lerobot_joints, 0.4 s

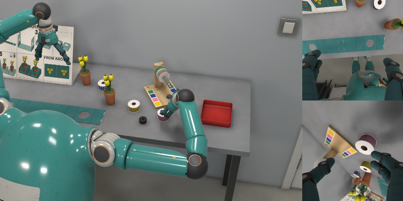R joints -1 89 40 118 -76 59 32, 479 -354 98, 54 44 -72, -84 22 -49, 76, tips 0 -47 146, 12 46 147, -12 46 147. L joints 139 69 -63 101 -55 115 -16, 408 163 289, 0 0 -100, 0 -100 0, 126, tips 0 75 145, 12 -74 147, -12 -74 147. Torso joints 380. Base. Camera -768 -719 1272, 70 25 -66, 32 -95 -2
{"right_j1.pos": -0.8, "right_j2.pos": 88.5, "right_j3.pos": 40.2, "right_j4.pos": 118.3, "right_j5.pos": -75.8, "right_j6.pos": 58.8, "right_j7.pos": 31.6, "right_grip.pos": 60, "right_thumb_x.pos": 0.0, "right_thumb_y.pos": -47.0, "right_thumb_z.pos": 145.6, "right_index_x.pos": 11.5, "right_index_y.pos": 46.2, "right_index_z.pos": 146.5, "right_middle_x.pos": -11.5, "right_middle_y.pos": 45.9, "right_middle_z.pos": 146.8, "left_j1.pos": 139.1, "left_j2.pos": 69.3, "left_j3.pos": -62.5, "left_j4.pos": 100.9, "left_j5.pos": -55.5, "left_j6.pos": 115.2, "left_j7.pos": -16.1, "left_grip.pos": 100, "left_thumb_x.pos": 0.0, "left_thumb_y.pos": 75.1, "left_thumb_z.pos": 145.4, "left_index_x.pos": 11.5, "left_index_y.pos": -74.1, "left_index_z.pos": 146.5, "left_middle_x.pos": -11.5, "left_middle_y.pos": -74.1, "left_middle_z.pos": 146.5, "t1.pos": 379.7, "forward.pos": 0.0, "left.pos": 0.0, "turn_left.pos": 0.0}

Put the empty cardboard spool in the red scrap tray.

{"right_j1.pos": 1.5, "right_j2.pos": 78.3, "right_j3.pos": 39.1, "right_j4.pos": 117.9, "right_j5.pos": -73.8, "right_j6.pos": 51.1, "right_j7.pos": 22.7, "right_grip.pos": 61, "right_thumb_x.pos": 0.0, "right_thumb_y.pos": -47.3, "right_thumb_z.pos": 145.6, "right_index_x.pos": 11.5, "right_index_y.pos": 46.5, "right_index_z.pos": 146.5, "right_middle_x.pos": -11.5, "right_middle_y.pos": 45.9, "right_middle_z.pos": 146.7, "left_j1.pos": 139.2, "left_j2.pos": 69.3, "left_j3.pos": -62.5, "left_j4.pos": 100.8, "left_j5.pos": -55.5, "left_j6.pos": 115.3, "left_j7.pos": -16.1, "left_grip.pos": 100, "left_thumb_x.pos": 0.0, "left_thumb_y.pos": 75.1, "left_thumb_z.pos": 145.4, "left_index_x.pos": 11.5, "left_index_y.pos": -74.1, "left_index_z.pos": 146.5, "left_middle_x.pos": -11.5, "left_middle_y.pos": -74.1, "left_middle_z.pos": 146.5, "t1.pos": 379.5, "forward.pos": -0.1, "left.pos": -0.1, "turn_left.pos": 0.0}
